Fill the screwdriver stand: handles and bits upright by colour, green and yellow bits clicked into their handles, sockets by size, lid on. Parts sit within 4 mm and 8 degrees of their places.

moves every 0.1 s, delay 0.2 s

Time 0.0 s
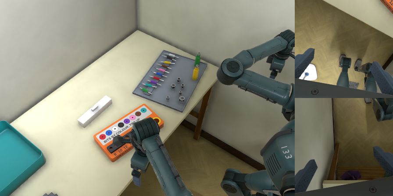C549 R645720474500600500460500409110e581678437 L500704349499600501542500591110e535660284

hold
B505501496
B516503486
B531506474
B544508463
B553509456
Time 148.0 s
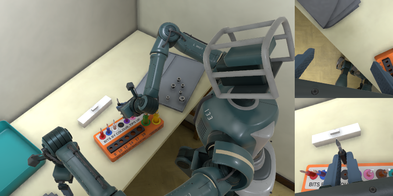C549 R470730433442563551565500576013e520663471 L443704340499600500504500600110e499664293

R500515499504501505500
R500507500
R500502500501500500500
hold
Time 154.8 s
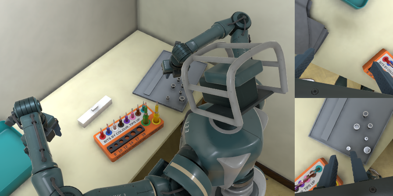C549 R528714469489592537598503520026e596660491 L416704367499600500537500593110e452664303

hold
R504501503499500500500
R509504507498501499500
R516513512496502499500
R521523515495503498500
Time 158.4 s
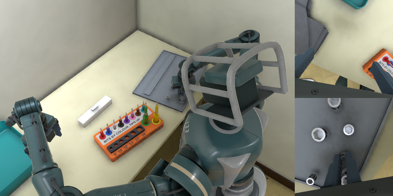C549 R545757481499598518600500509010e615683492 L416704367499600500537500593110e452664303

R472470485500490500500e469480505
R466470480500487500500
R463472477500485500500
R462475475500484500500
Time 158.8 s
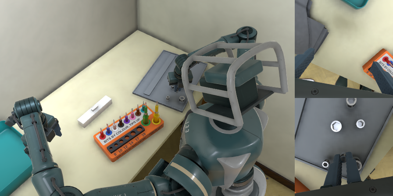C549 R537746477497598517598500518010e608677493 L416704367499600500537500593110e452664303

R461477473500484500500
R460479471500485500500e454480494
R461482469499485501500e456482491
R461484468499484501500e458486489
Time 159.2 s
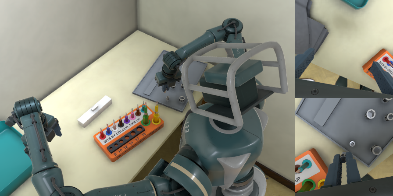C549 R521735466494598517591499540010e589669493 L416704367499600500537500593110e452664303

R462488467500484500500e456490486
R462490466500484500500e456492483
R462492464500484501500
R463495463499485501500
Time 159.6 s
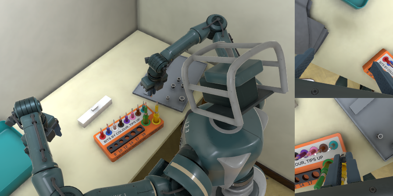C549 R504728452490598514579499561010e569662488 L416704367499600500537500593110e452664303

R465499461499485500500
R466501460500484500500
R467505459500484501500
R468508459500484501500
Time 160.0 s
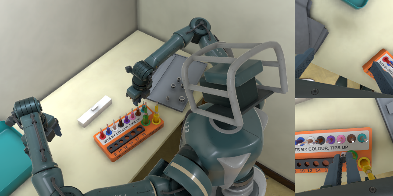C549 R488726435487599511563499578010e551661479 L416704367499600500537500593110e452664303

R470512459500485500500
R472515459500485500500
R474520459499484501500
R477523460499484501500e476514470
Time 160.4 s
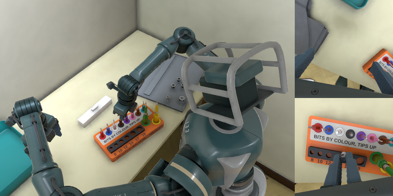C549 R474729417485599508543499590010e534664466 L416704367499600500537500593110e452664303

R483525466500485501500
R488525473500486501500
R493521485500488500500
R497515495500492500500
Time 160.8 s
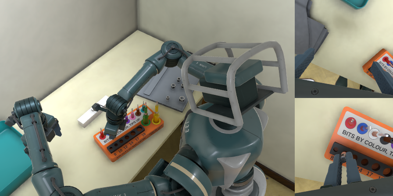C549 R464739400484599504520499598010e523671453 L416704367499600500537500593110e452664303

R500508500
hold
R500500500500500500500
R500500500
